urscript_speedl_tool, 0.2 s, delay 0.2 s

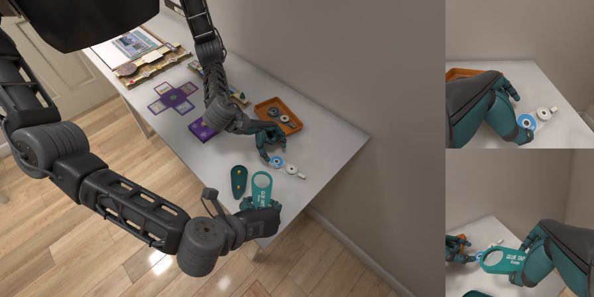R 67 529 187, 11 74 67, 99 0 -16, 25, tips 14 20 124, 15 73 125, 6 46 63, -10 43 56. L 133 578 365, 41 77 -49, -75 -1 -66, 40, tips 15 -9 124, 15 -84 125, 6 -43 74, -10 -40 66. Camera 631, -5 83 55, 100 6 0

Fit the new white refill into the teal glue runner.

speedl(in_tool([0.000, 0.000, 0.000, 0.00, 0.00, 0.00]), a=5) # right
rq_move(231) # right
set_thumb([0.000, 0.000, 0.000]) # right
set_index([0.000, 0.000, 0.000]) # right
set_middle([0.000, 0.000, 0.000]) # right
set_ring([0.000, 0.000, 0.000]) # right
speedl(in_tool([-0.001, 0.000, 0.003, 0.00, 0.00, 0.00]), a=5) # left
rq_move(149) # left
set_thumb([0.000, 0.000, 0.000]) # left
set_index([0.000, 0.000, 0.000]) # left
set_middle([0.000, 0.000, 0.000]) # left
set_ring([0.000, 0.000, 0.000]) # left
